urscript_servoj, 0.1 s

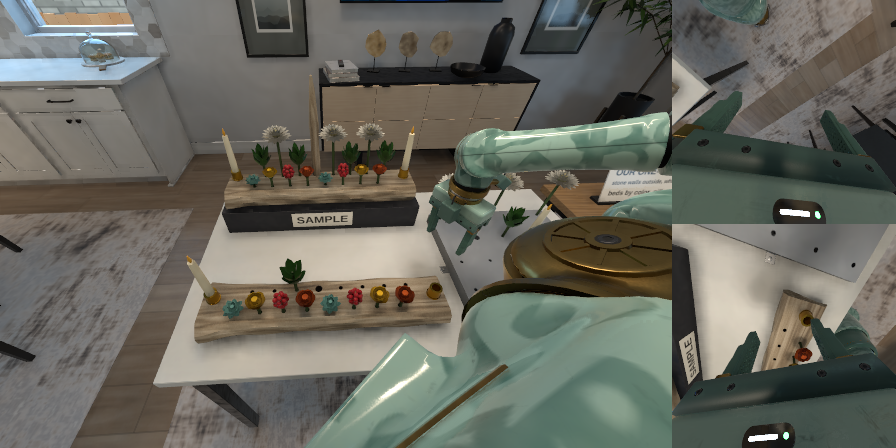R joints 68 114 -85 125 110 -80 -45, 227 -509 174, 0 0 -100, -99 17 0, 72. L joints 137 90 -118 122 144 -128 79, 326 424 309, 0 0 -100, 0 100 0, 110. Torso joints 397. Base. Head -43 44. Camera 107 -55 605, 52 -49 -70, -68 -73 0
servoj([1.1860, 1.9893, -1.4861, 2.1904, 1.9229, -1.4019, -0.7800]) # right
rq_move(87) # right
servoj([2.3881, 1.5720, -2.0532, 2.1373, 2.5153, -2.2410, 1.3844]) # left
rq_move(0) # left
set_torso([0.397])
set_base([0.000, 0.000, 0.0000])
set_head([-0.7533, 0.7731])

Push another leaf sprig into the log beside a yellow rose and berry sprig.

servoj([1.1869, 1.9924, -1.4895, 2.1885, 1.9227, -1.3980, -0.7869]) # right
servoj([2.3901, 1.5731, -2.0512, 2.1437, 2.5196, -2.2453, 1.3929]) # left
set_base([-0.005, -0.010, 0.0000])
set_head([-0.7520, 0.7733])
